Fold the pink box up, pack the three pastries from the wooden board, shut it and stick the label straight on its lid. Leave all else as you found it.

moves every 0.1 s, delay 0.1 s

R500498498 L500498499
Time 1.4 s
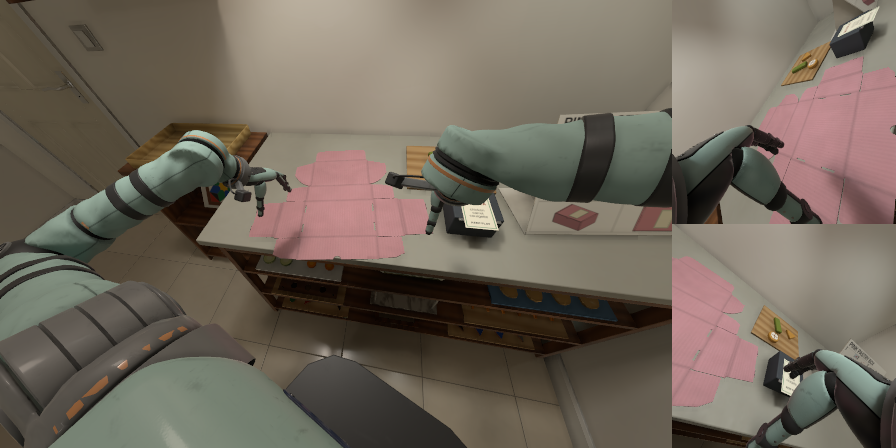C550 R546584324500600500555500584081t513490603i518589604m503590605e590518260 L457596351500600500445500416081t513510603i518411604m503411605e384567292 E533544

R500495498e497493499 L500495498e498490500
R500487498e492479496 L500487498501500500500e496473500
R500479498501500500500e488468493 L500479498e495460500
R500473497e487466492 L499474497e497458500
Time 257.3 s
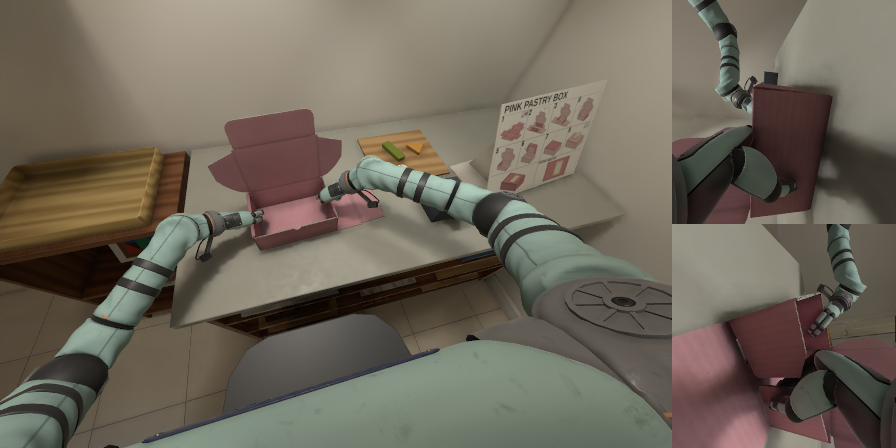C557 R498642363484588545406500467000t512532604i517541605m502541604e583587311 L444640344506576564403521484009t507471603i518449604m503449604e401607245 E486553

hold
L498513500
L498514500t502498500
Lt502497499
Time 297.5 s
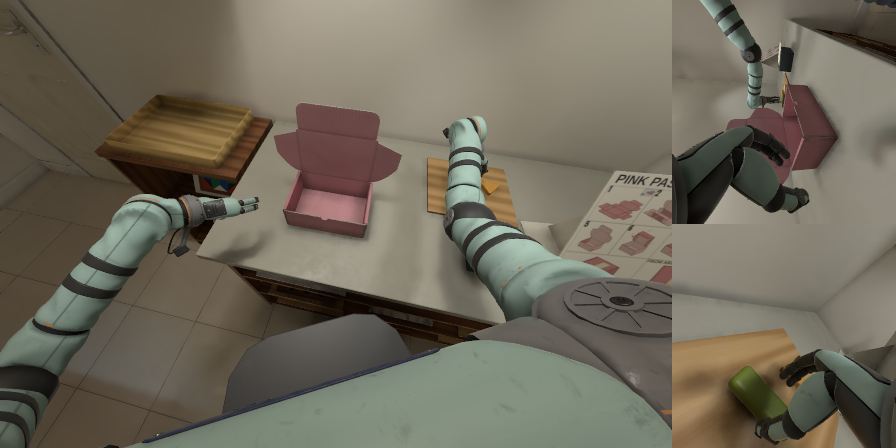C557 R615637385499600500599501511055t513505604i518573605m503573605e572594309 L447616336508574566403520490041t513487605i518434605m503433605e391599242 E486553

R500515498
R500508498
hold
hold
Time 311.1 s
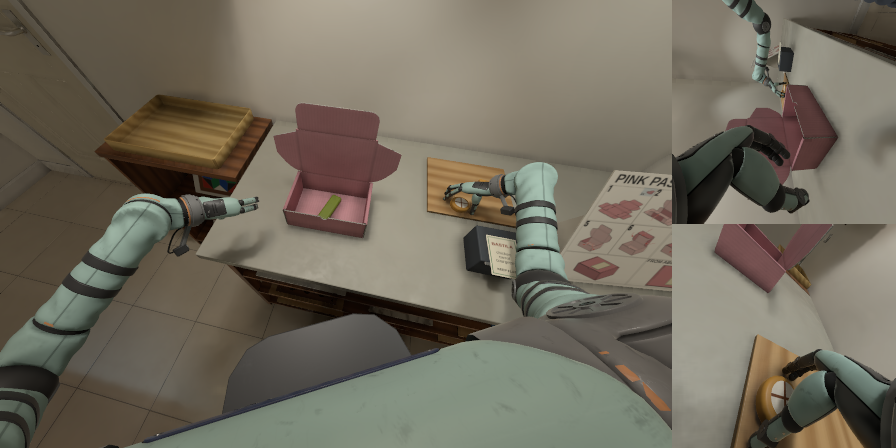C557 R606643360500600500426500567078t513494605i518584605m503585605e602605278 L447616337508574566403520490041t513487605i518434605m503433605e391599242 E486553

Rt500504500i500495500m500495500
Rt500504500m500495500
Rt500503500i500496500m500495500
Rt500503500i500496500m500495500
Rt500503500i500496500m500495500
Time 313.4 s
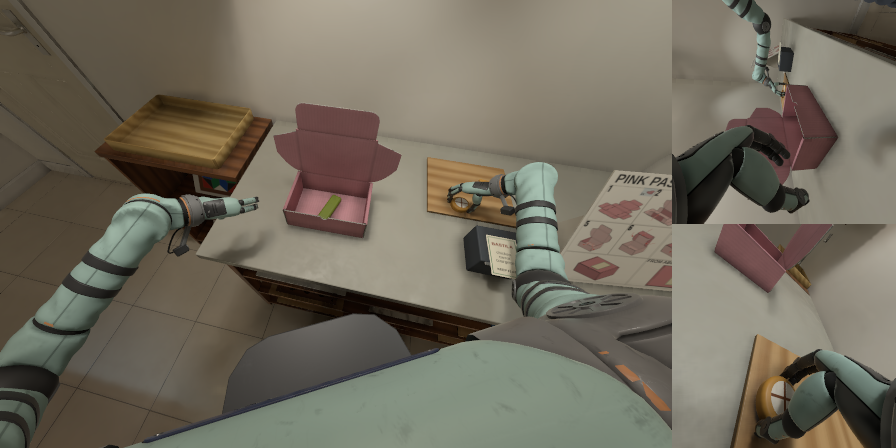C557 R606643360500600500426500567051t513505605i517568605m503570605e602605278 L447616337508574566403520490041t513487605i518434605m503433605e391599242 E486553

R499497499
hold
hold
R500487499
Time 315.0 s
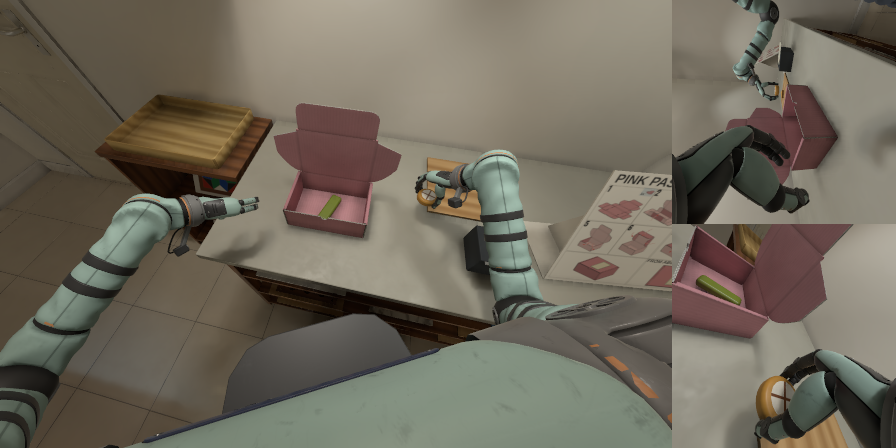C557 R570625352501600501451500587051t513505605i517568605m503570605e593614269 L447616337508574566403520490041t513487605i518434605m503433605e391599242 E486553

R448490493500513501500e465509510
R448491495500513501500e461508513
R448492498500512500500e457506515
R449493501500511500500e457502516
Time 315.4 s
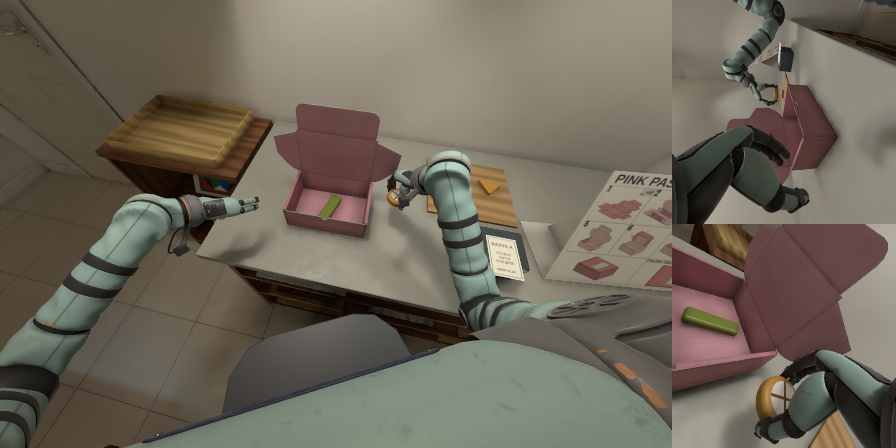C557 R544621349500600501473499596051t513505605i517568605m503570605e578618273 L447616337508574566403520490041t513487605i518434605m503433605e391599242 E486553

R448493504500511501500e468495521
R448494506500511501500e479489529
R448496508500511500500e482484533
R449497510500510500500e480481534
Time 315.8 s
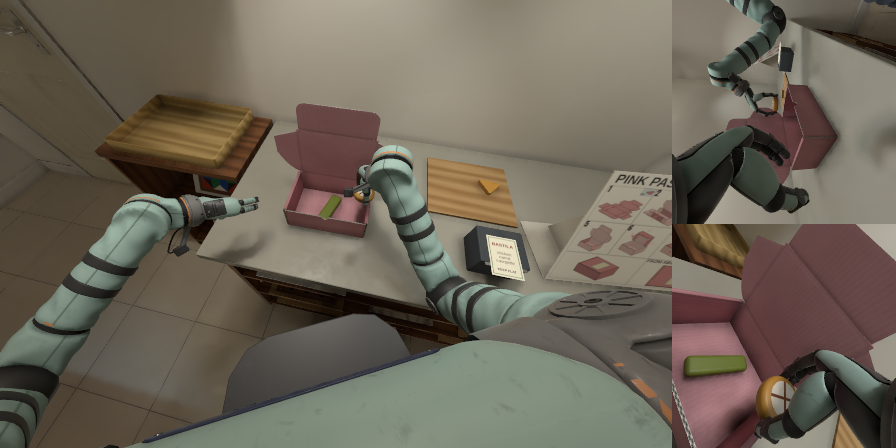C557 R521618351500600500491500600051t513505605i517568605m503570605e564617282 L447616337508574566403520490041t513487605i518434605m503433605e391599242 E486553

R450498511500509501500e479478534
R451500513500509501500e478474534
R454500513500509501500e476471533
R463499511500507501500e479473526
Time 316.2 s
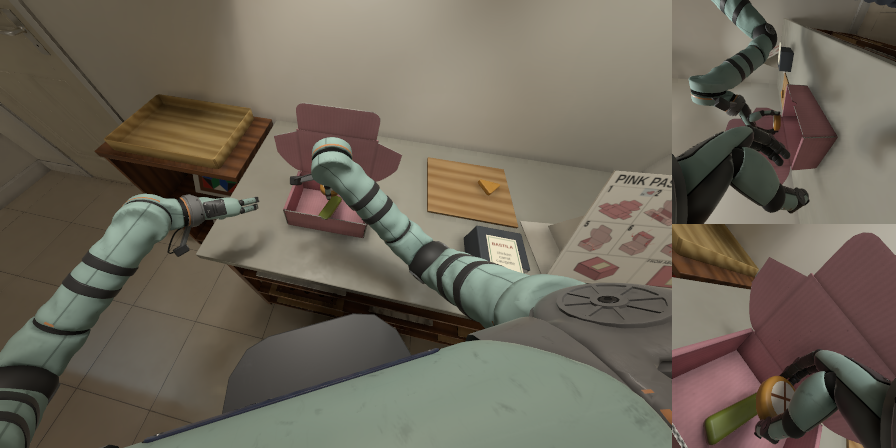C557 R501618356501600500504500600051t513505605i517568605m503570605e553607297 L447616337508574566403520490041t513487605i518434605m503433605e391599242 E486553

R474499508500505501500e484479518
R487499504e492488510
Re499496504
hold
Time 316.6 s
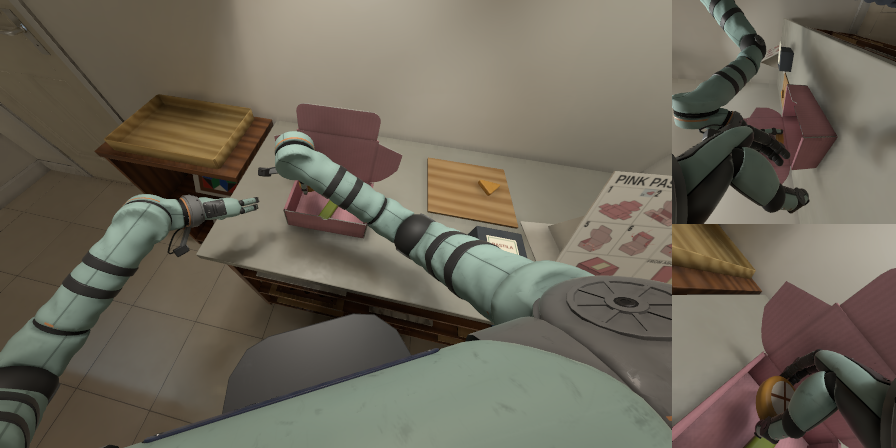C557 R486619361501600500514499599051t513505605i517568605m503570605e546598305 L447616336508574566403520490041t513487605i518434605m503433605e391599242 E486553

R502498499500500501500
R501501499
R501511499
R501523499
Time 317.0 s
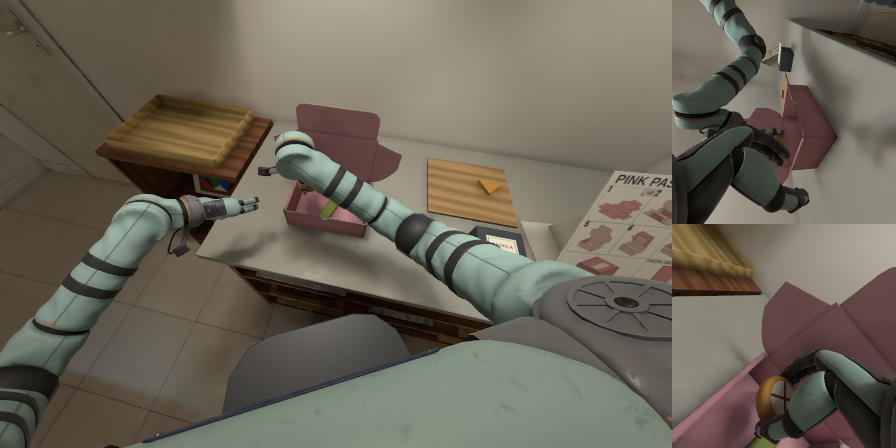C557 R485619361500600500514500599051t513505605i517568605m503570605e546598305 L447616336508574566403520490041t513487605i518434605m503433605e391599242 E486553

R502533499500500501500
R502538498
R501534498e505503499
R501527498e504501500
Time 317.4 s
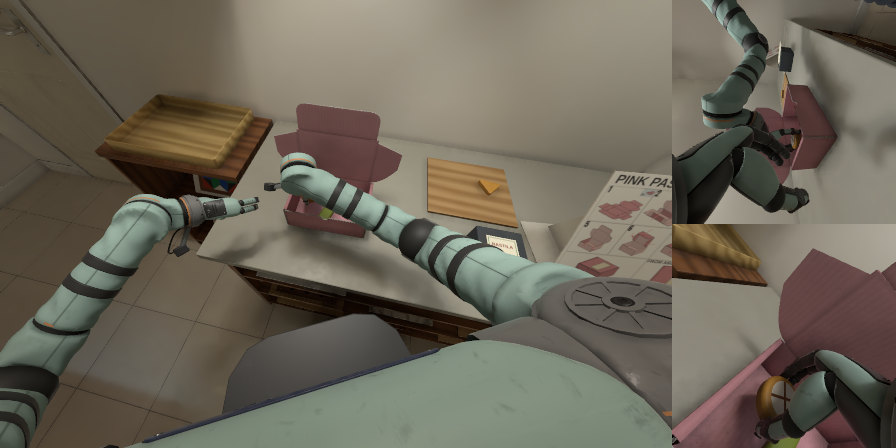C557 R486633360500600500514500599051t513505605i517568605m503570605e549601303 L447616336508574566403520490041t513487605i518434605m503433605e391599242 E486553

R501521499
R501517499t500508500i500495500m500497500
R501509499t500503500i500498500m500499500
Rt500499500i500501500m500501500
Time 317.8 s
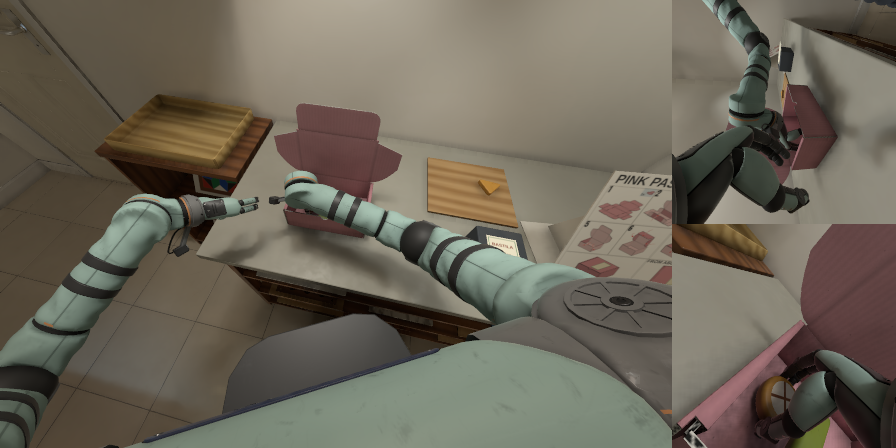C557 R486644360500600500514500599052t513505605i517568605m503570605e550602303 L447616336508574566403520490041t513487605i518434605m503433605e391599242 E486553

Rt500499500i500501500m500501500
Rt500498500i500502500m500502500
Rt500498500i500502500m500503500
Rt500494500i500507500m500507500
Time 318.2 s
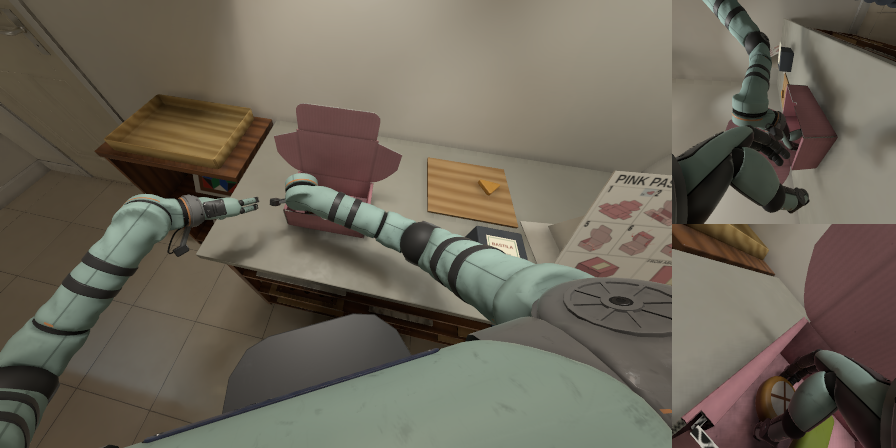C557 R486645360500600500514500599056t513503605i518570605m503572605e550602303 L447616336508574566403520490041t513487605i518434605m503433605e391599242 E486553

Rt500495500i500508500m500507500
Rt500498500
Rt500501500
hold
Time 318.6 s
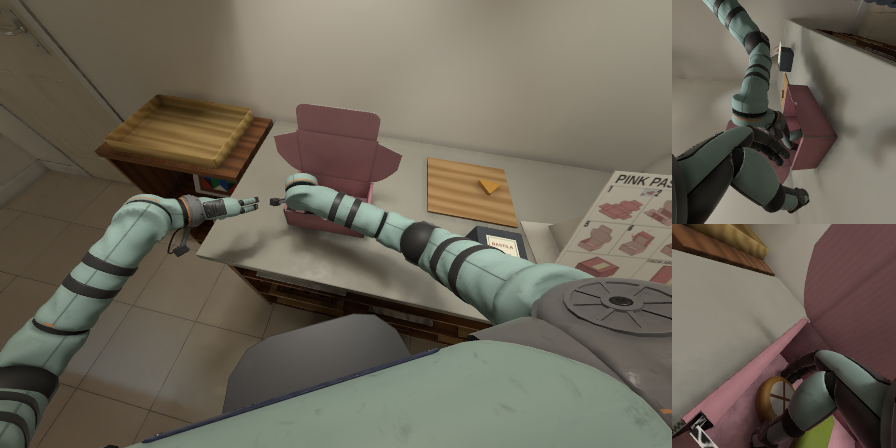C557 R486645360499600500514500599068t513498605i518578605m503579605e550602303 L447616336508574566403520490041t513487605i518434605m503433605e391599242 E486553

hold
hold
hold
R502499499
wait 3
R501487499
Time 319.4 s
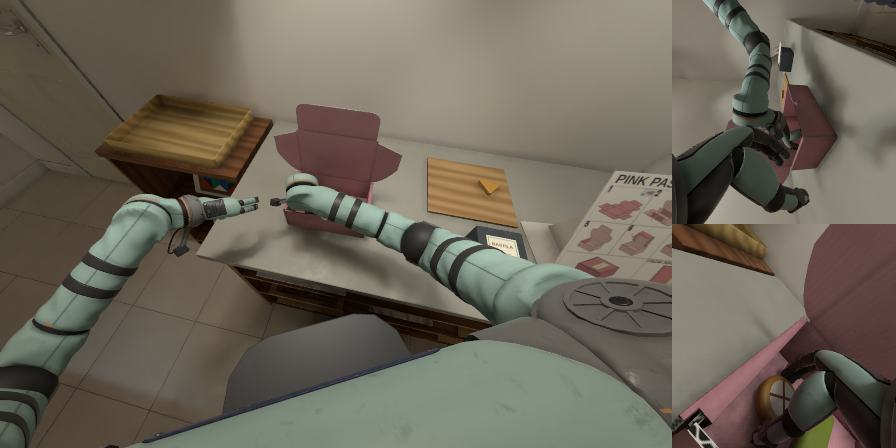C557 R486645360499600500514500599067t513499605i518579605m503579605e550602303 L447616336508574566403520490041t513487605i518434605m503433605e391599242 E486553

R501475499
R501465500
R502457499e496493506
R504454498500501500500e496492507
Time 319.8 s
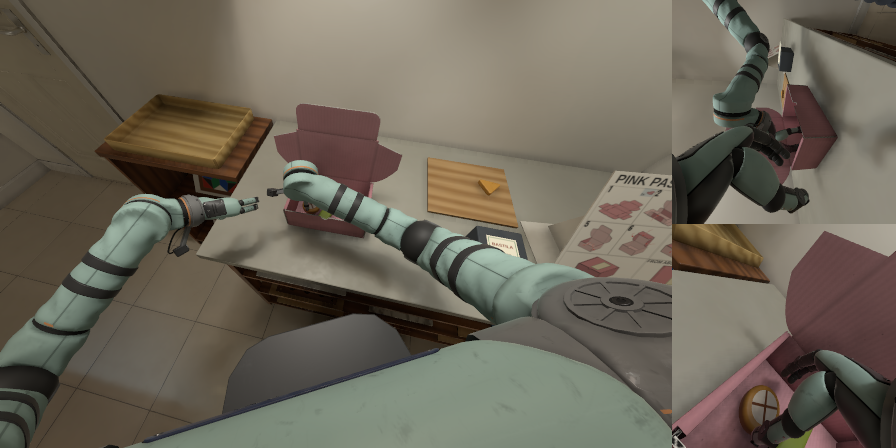C557 R486633360499600500514500599067t513499605i518579605m503579605e550601303 L447616336508574566403520490041t513487605i518434605m503433605e391599242 E486553

R509457496e501491509
R524471491500503499500e512501502
R539486486500506499500i500501500e521514489
R548496482499508500500e525521480
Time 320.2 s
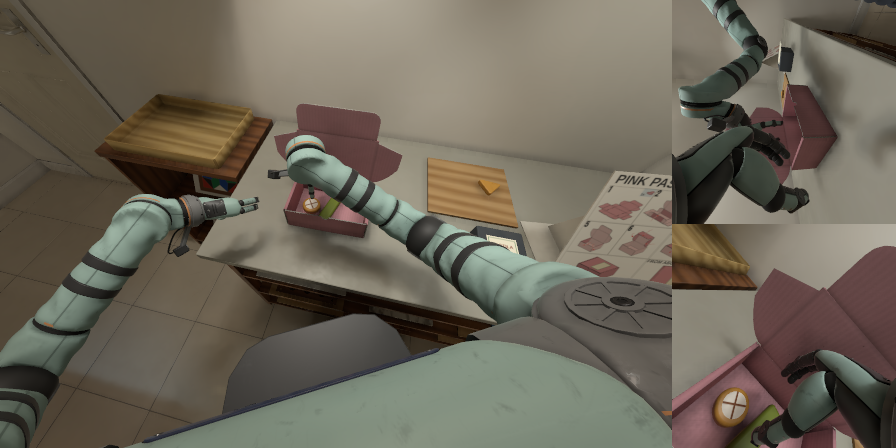C557 R494618357499600501518499598067t513499605i518579605m503579605e552600305 L447616336508574566403520490041t513487605i518434605m503433605e391599242 E486553

R552501481499508500500e527521476
R553502482500508499500e528519475
R554502485500509499500t500499500m501501500e527516475
R554502488499510499500e526513476
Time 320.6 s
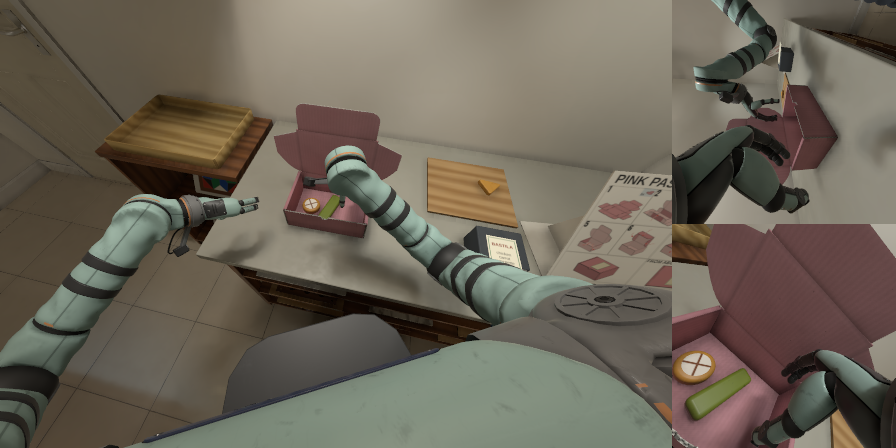C557 R515618350498600501529500596068t513499605i518580605m503579605e564609295 L447616337508574566403520490041t513487605i518434605m503433605e391599242 E486553

R555502490499511499500i500501500m500501500e526510477
R556502493499511499500e527506479
R556502497499512499500t500499500i500501500m500501500e528502483
R555502501500512499500e528498486
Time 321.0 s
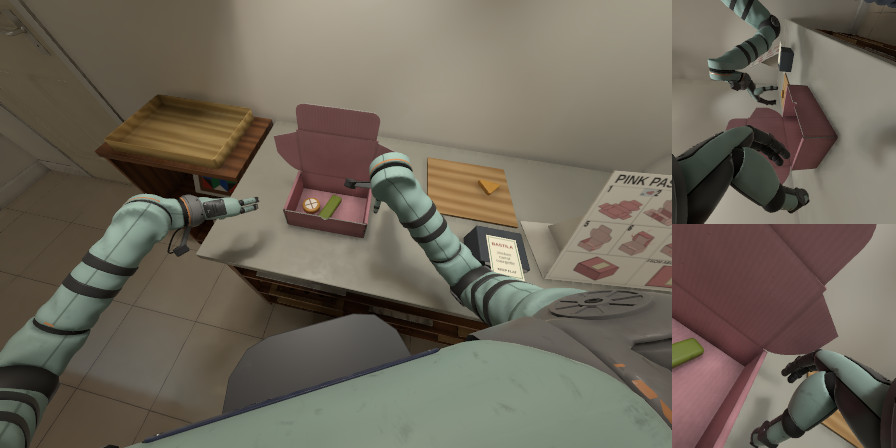C557 R539619346498600500544500590070t512498605i518581605m503580605e577614284 L447616337508574566403520490041t513487605i518434605m503433605e391599242 E486553

R554501504500513499500m500501500e528495489
R553501508500513499500e527492493
R552501512500514499500i500501500m500501500e525490496
R552501515500514499500e522489500
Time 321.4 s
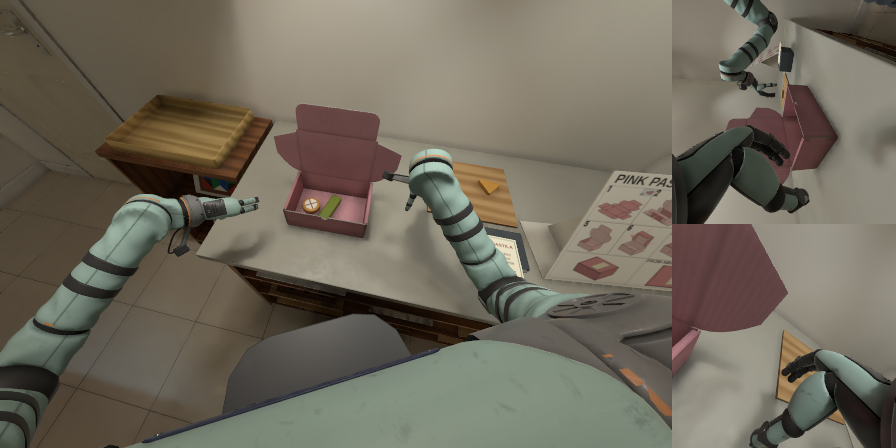C557 R563620349499600500560500580071t512497605i518581605m503581605e589612279 L447616337508574566403520490041t513487605i518434605m503433605e391599242 E486553

R551501517500514499500t500499500i500501500m500501500e520487503
R550501519500515500500e517486506
R549501521500515500500m500501500e514485509
R548501522501515499500e512485511
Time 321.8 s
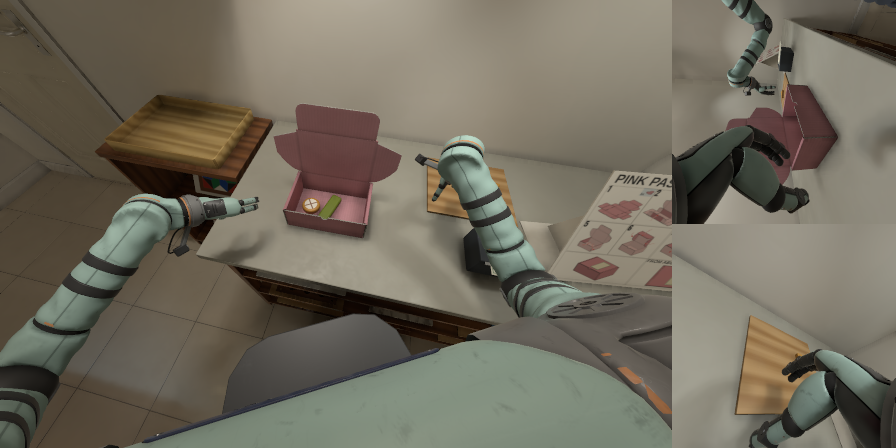C557 R585622357498600499577501564073t512496605i518582605m503582605e598606280 L447616337508574566403520490041t513487605i518434605m503433605e391599242 E486553

R548501522501515499500t500499500i500501500m500501500e511484513
R549501521501515499500e509483515
R549501520501515499500m500501500e508482516
R549501519501515499500e506480518
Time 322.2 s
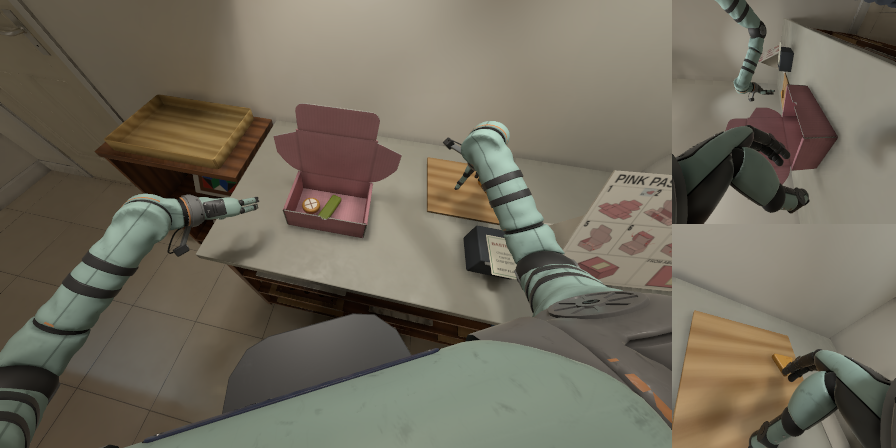C557 R607623367499600500589501545075t512495605i518583605m503583605e603599285 L447616337508574566403520490041t513487605i518434605m503433605e391599242 E486553

R549501518501515500500t500499500i500501500m500501500e504479519
R549501515501514499500e503477520
R548501513501513499500
R540499511501511499500
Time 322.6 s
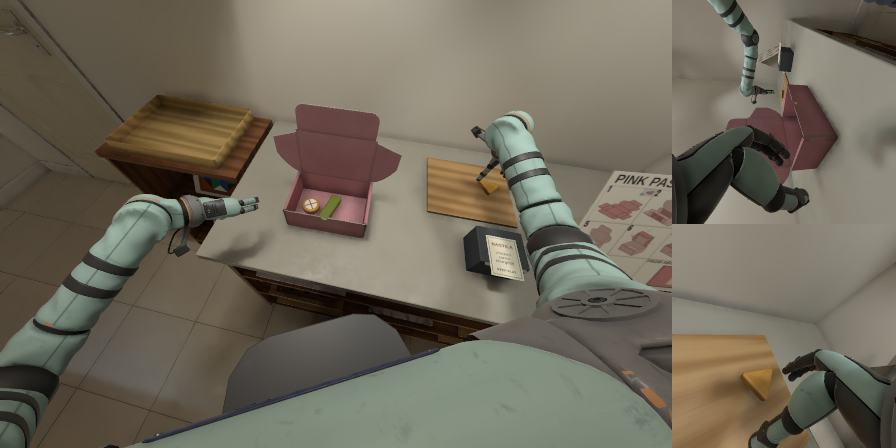C557 R630625375499600500597501523077t512494605i518584605m503584605e605590293 L447616337508574566402520490041t513487605i518434605m503433605e391599242 E486553

R529499507501508499500
R514498503501504499500
R503497500
R500498499
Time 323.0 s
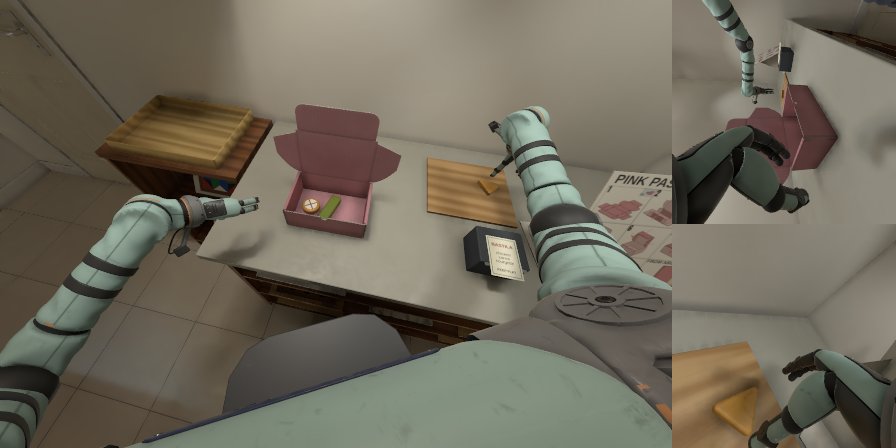C557 R640625378499600500599501513077t512494605i518584605m503584605e604582300 L447617337508574566403520490041t513487605i518434605m503433605e391599242 E486553

hold
hold
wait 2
R498498498
hold
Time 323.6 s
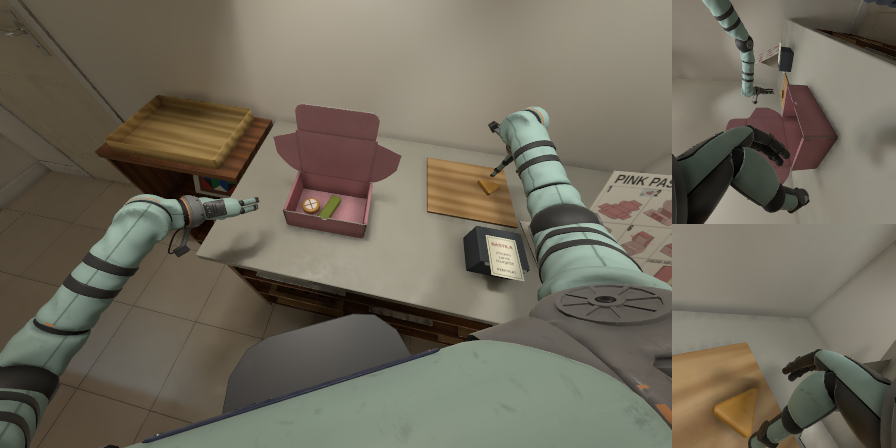C557 R640625378499600500599501514077t512494605i518584605m503584605e605583300 L447617337508574566403520490041t513487605i518434605m503433605e391599242 E486553

hold
hold
R497510502500497500500
R496522505500494499500
R496527505500494499500
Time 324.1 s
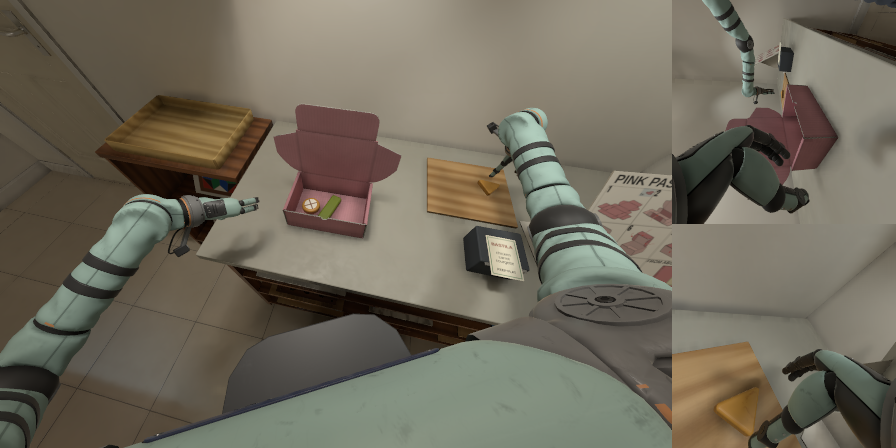C557 R640627378499600500599501516077t512494605i518584605m503584605e604583300 L447616337508574566403520490041t513487605i518434605m503433605e391599242 E486553

R497528504500495500500
R498525501
R499521499
R499511498
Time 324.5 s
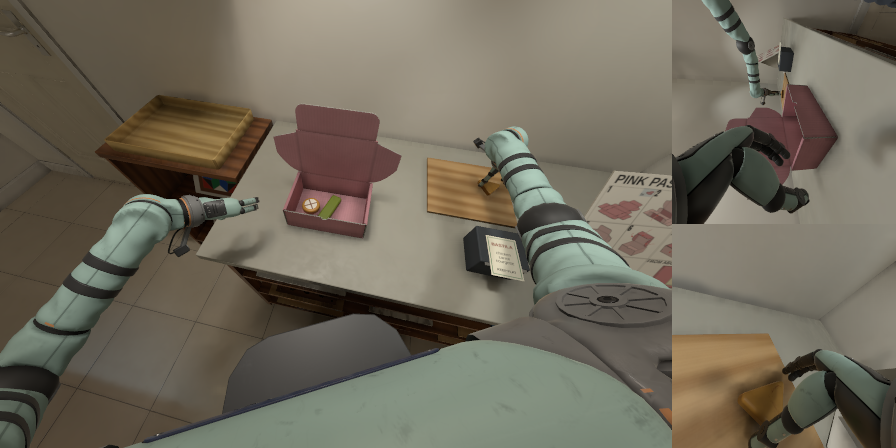C557 R639640380500600500597501522077t512494605i518584605m503584605e600584302 L447617337508574566403520490041t513487605i518434605m503433605e391599242 E486553

hold
R500498498
R500498499t500502500i500497500m500498500
Rt500504500i500495500m500495500
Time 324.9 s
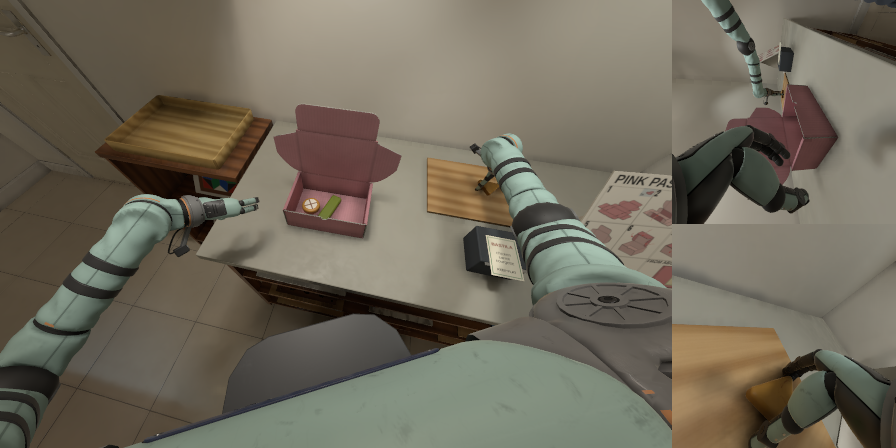C557 R639644380500600500597500522077t512494605i518584605m503584605e599585303 L447616337508574566403520490041t513487605i518434605m503433605e391599242 E486553

Rt500504500i500495500
Rt500504500i500496500m500495500
Rt500504500i500495500m500495500
Ri500495500m500495500
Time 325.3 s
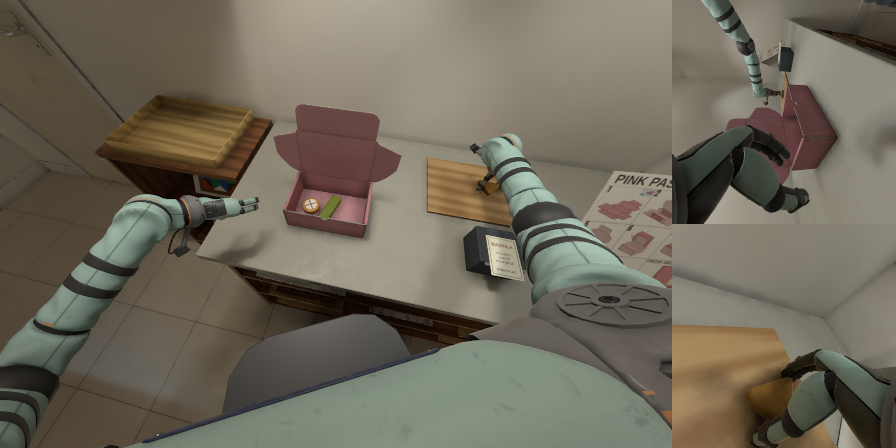C557 R639644380500600500597500522067t512499605i518578605m503579605e599585303 L447617337508574566403520490041t513487605i518434605m503433605e391599242 E486553

Rt500503500i500495500m500495500
Rt500503500i500495500m500495500
Rt500503500i500495500m500495500
Rt500498500i500495500m500500499
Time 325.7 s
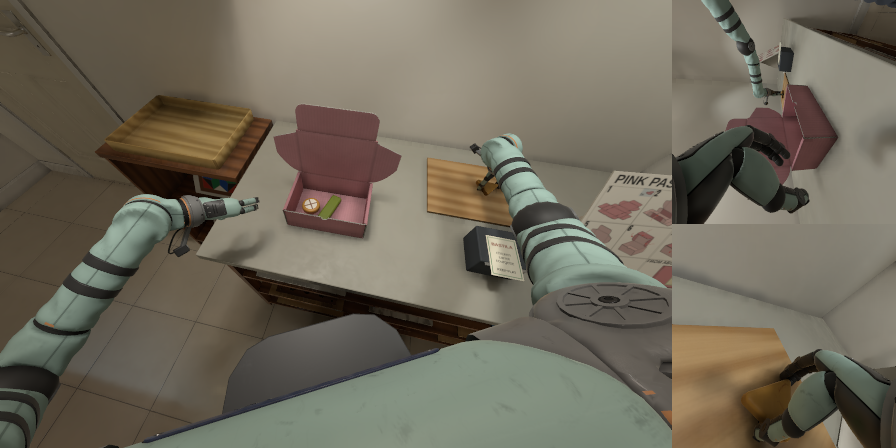C557 R639644380500600500597500522057t513503605i518572605m504573605e599585303 L447616337508574566403520490041t513487605i518434605m503433605e391599242 E486553

Ri500495500m500501500
Rt500503500i500499500m500499500
Rt500508500i500498500m500497500
Rt501512500i500495500m500495500
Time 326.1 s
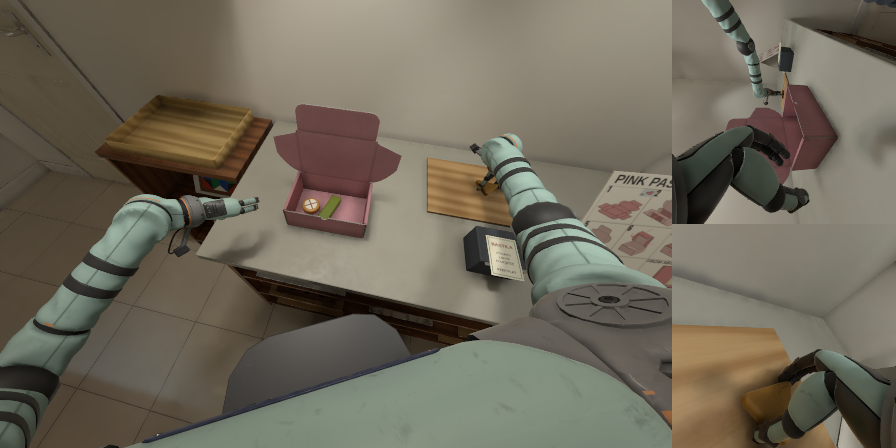C557 R639644380500600500597500522056t513501605i518568605m503573605e599585303 L447616337508574566403520490041t513487605i518434605m503433605e391599242 E486553

Ri500494499m500495499
Rt500511500i500493499m500493499
Rm500493499
hold
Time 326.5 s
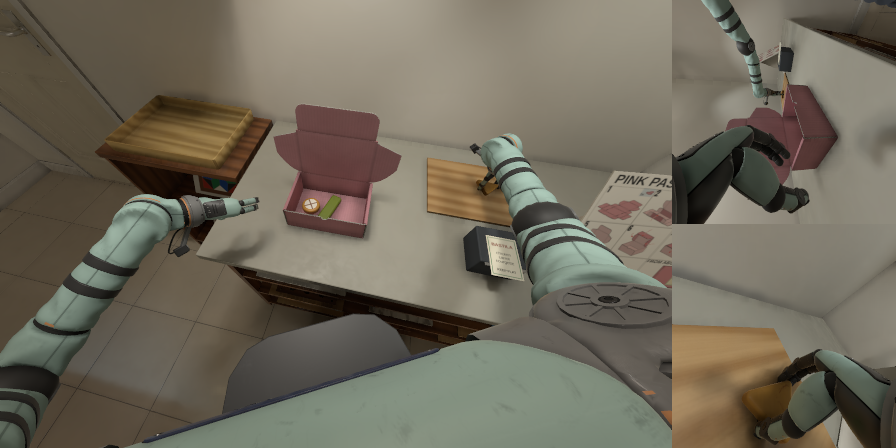C557 R639644380500600500597500522052t513504605i518566605m503572605e599585303 L447617337508574566403520490041t513487605i518434605m503433605e391599242 E486553

Rt500511500i499496500
R499496498
R499486498
R499475499
R495471498500499500500
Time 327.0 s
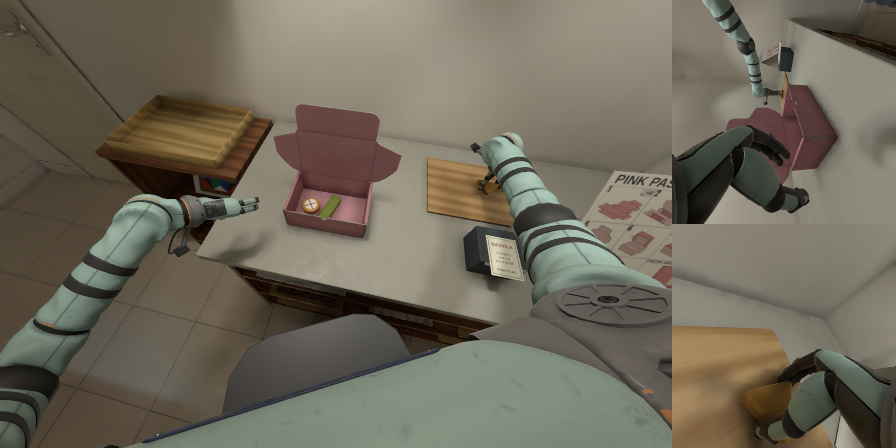C557 R639641380500600500597500522051t513504605i518565605m503571605e600585302 L447617337508574566403520490041t513487605i518434605m503433605e391599242 E486553

R488473496500497500500
R473481492500492500500e510510484
R458489488500488500500
R449493485499485500500
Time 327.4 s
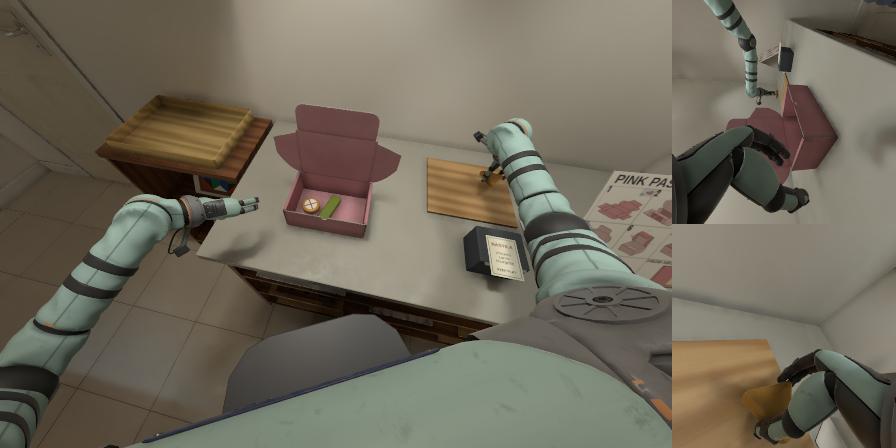C557 R635632380500600500597500526051t513505605i518565605m503571605e604587297 L447616337508574566403520490041t513487605i518434605m503433605e391599242 E486553

R447495484499484500500
R447495483500484501500t499511499m501493499
R446494481499484501500e498514486
R447493479499484501500
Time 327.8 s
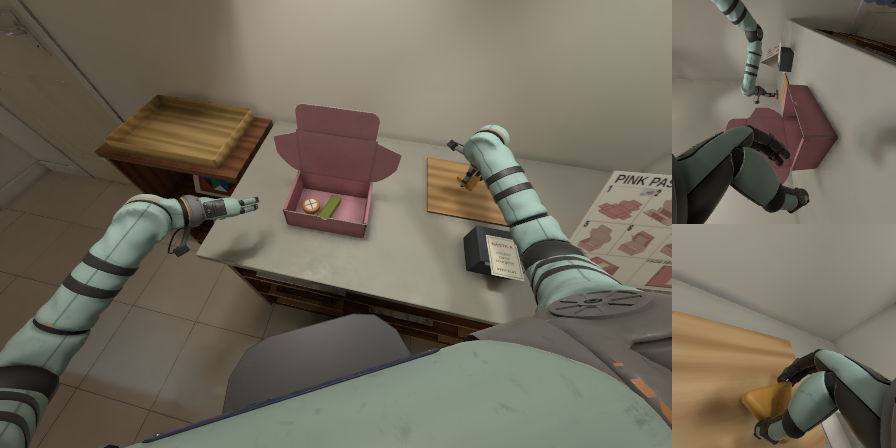C557 R610629373501600501587499550051t513505605i518565605m503571605e605596287 L447616337508574566403520490041t513487605i518434605m503433605e391599242 E486553

R448493478499483501500
R449492477499483501500
R449492476499483501500e493511493
R449492476499483501500e491509495
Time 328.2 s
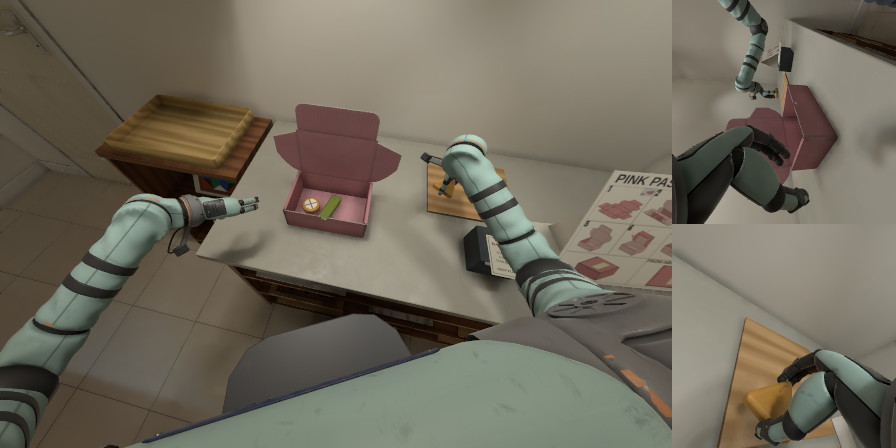C557 R587626363501600500571499570051t512505604i518565605m503571605e603602282 L447616337508574566403520490041t513487605i518434605m503433605e391599242 E486553

R449491477499484501500e488510498
R448491479499484501500e484510502
R447492482499484501500e480510506
R446492487499485500500e476508511
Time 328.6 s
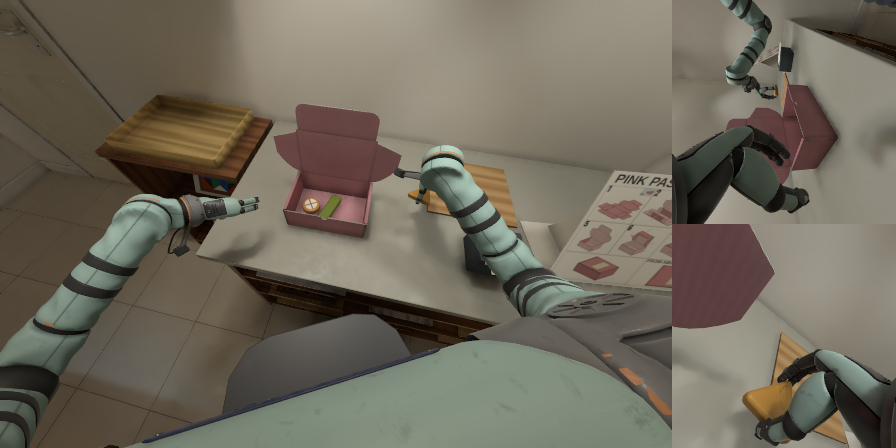C557 R565622354501600500552500586051t512505604i518565605m503571605e598606281 L447616337508574566403520490041t513487605i518434605m503433605e391599242 E486553

R445493491499486500500
R446494496500487501500
R447495501500488501500
R446496506500489501500e469496524
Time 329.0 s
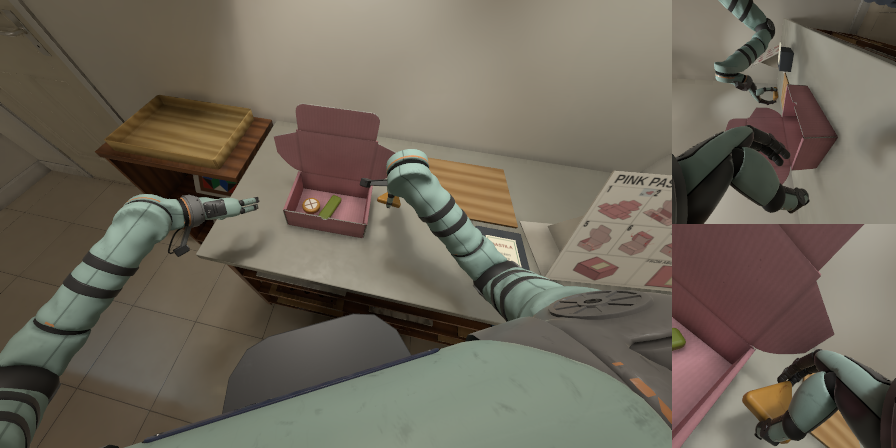C557 R541620350501600500532500595051t512505604i518565605m503571605e586609286 L447617337508574566403520490041t513487605i518434605m503433605e391599242 E486553

R447496508500490501500e471492525
R458497507500492501500
R470497506500494501500
R484498503
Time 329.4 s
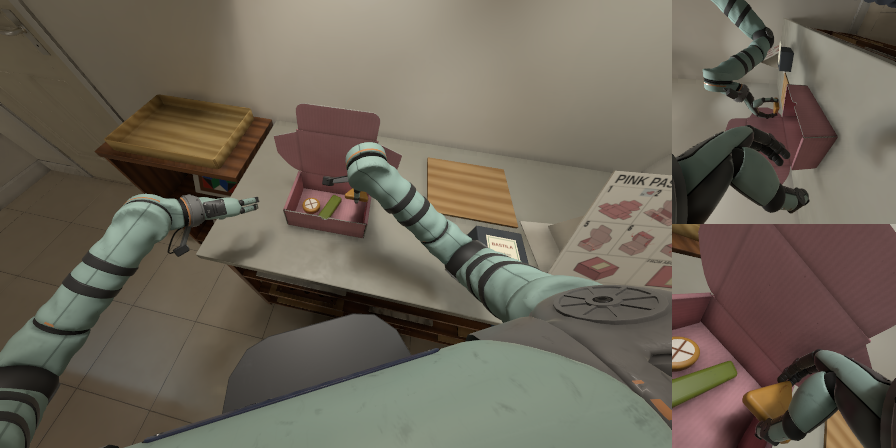C557 R519619354501600500518500598051t512505604i518565605m503571605e573607296 L447616337508574566403520490041t513487605i518434605m503433605e391599242 E486553

hold
hold
hold
R501498499500499500500
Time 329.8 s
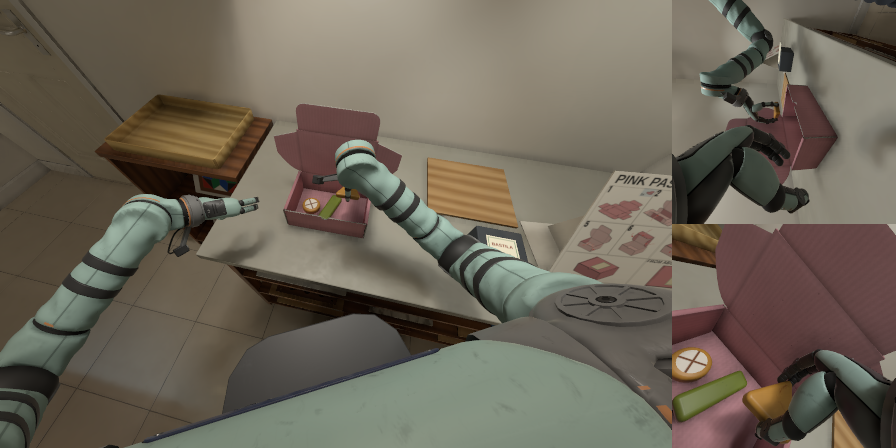C557 R515619355500600500515500599051t512505604i518565605m503571605e570606298 L447616336508574566403520490041t513487605i518434605m503433605e391599242 E486553

R501500499
R501511499
R502524500
R503533500501499501500
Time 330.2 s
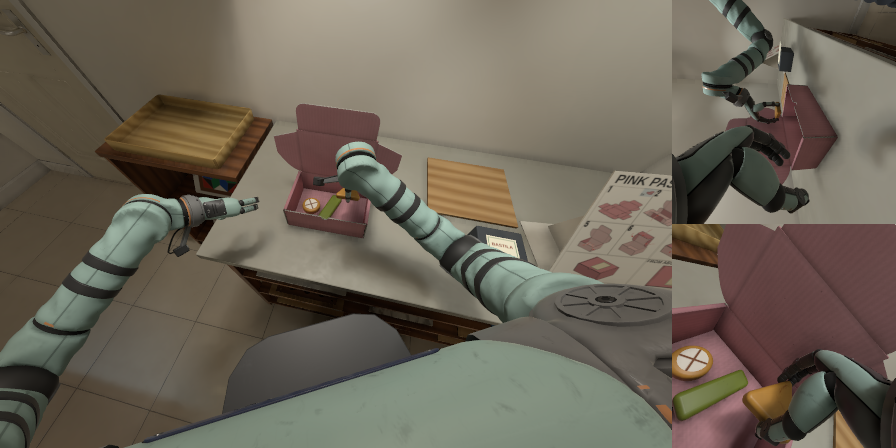C557 R515621355500600500514500599051t512505604i518565605m503571605e571606297 L447616337508574566403520490041t513487605i518434605m503433605e391599242 E486553

R503538500e515500496
R503534500500499500500e511499498
R502527500500499500500
R501522499
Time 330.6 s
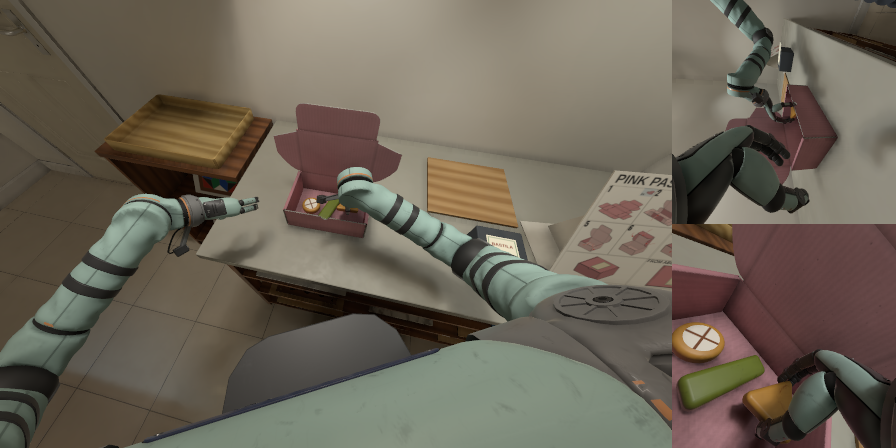C557 R516637355500600500513500599051t512505604i518565605m503571605e577606295 L447616336508574566403520490041t513487605i518434605m503433605e391599242 E486553

R500517499t500508500i499497499m501495499
R501509499t500503500i500499500m500498500
R501502499t500499500i500501500m500501500
Rt500499500i500501500m500501500
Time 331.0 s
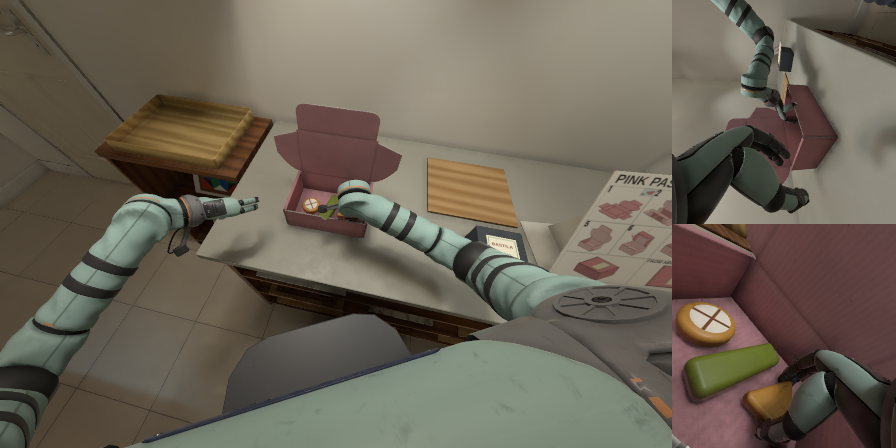C557 R516645355500600500513500599052t512504604i518565605m503571605e578607294 L447616337508574566403520490041t513487605i518434605m503433605e391599242 E486553

Rt500498500i500502500m500502500
Rt500498500i500503500m500502500
Rt500495500i500508500m500506500
Ri500511500m501506500
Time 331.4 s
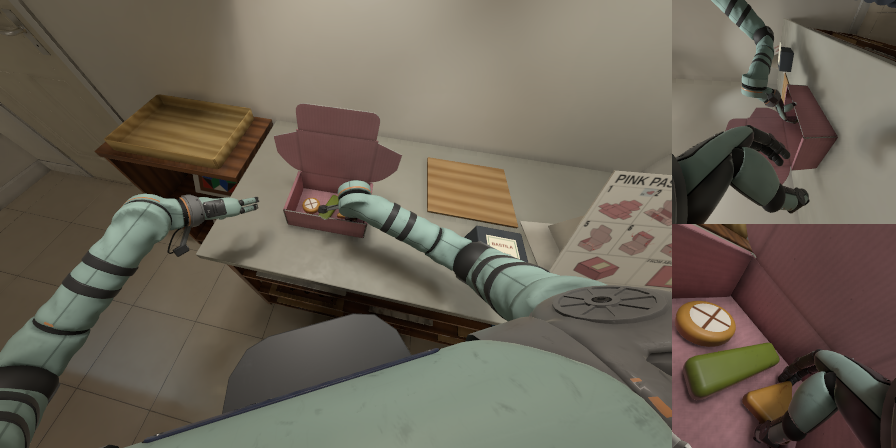C557 R516645355500600500513500599057t512502604i518568605m503574605e578607294 L447616337508574566403520490041t513487605i518434605m503433605e391599242 E486553

Rt501499500m501503500
hold
hold
Rt500501500
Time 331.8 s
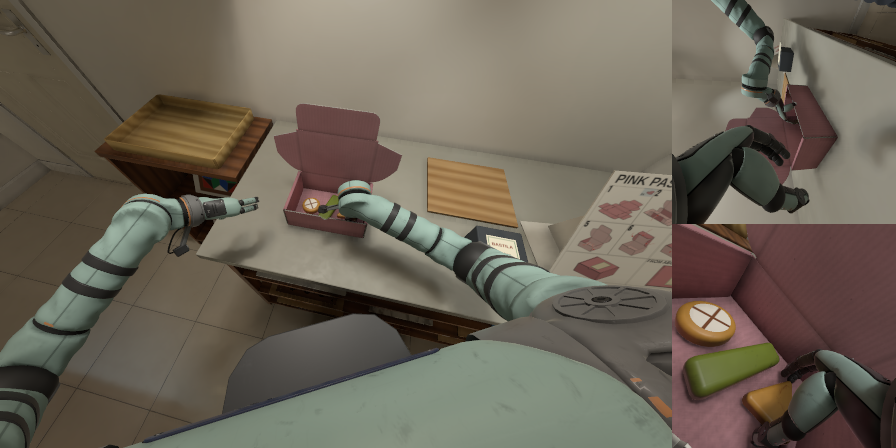C557 R516645355500600500513500599067t513500604i518578605m503579605e578607294 L447616337508574566403520490041t513487605i518434605m503433605e391599242 E486553

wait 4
R501499500
hold
R501498499
R501498499
hold
R501497499
R501487499
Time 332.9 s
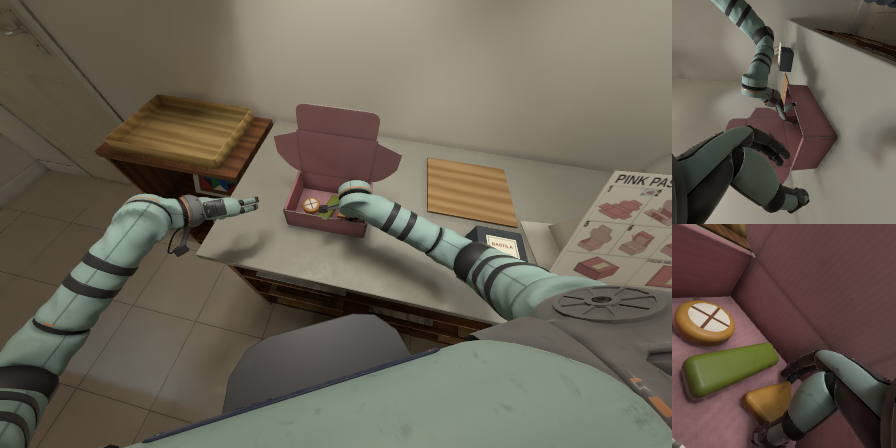C557 R516645355500600500513500599067t513500604i518578605m503579605e578607294 L447616337508574566403520490041t513487605i518434605m503433605e391599242 E486553

R500476499
R500464499e496496507
R500455499e494494509
R498450498501499500500e490495509
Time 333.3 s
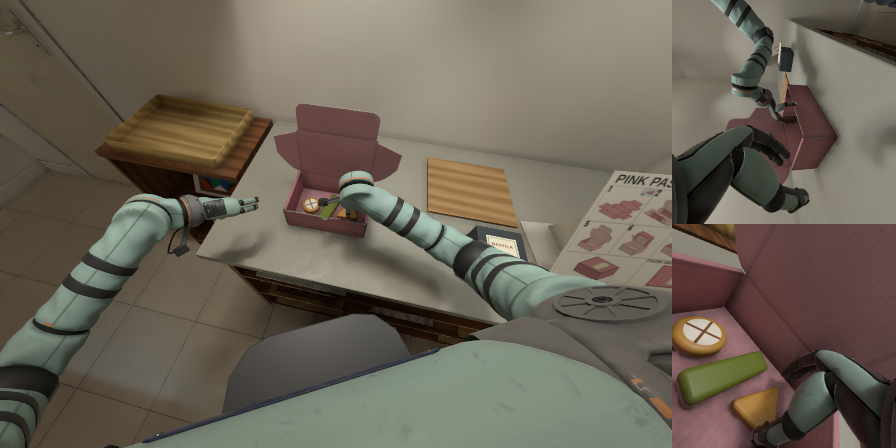C557 R516636355500600500513500599066t513500604i518578605m504579605e577606295 L447616336508574566403520490041t513487605i518434605m503433605e391599242 E486553

R494448496504498501500t500499500i500502500m500502500e487496509
R486452492510494502500e491496508
R478457489515490504500t500498500i500502500m500502500e497494508
R476459491518488505500t500497500i500502500m500502500e503490511
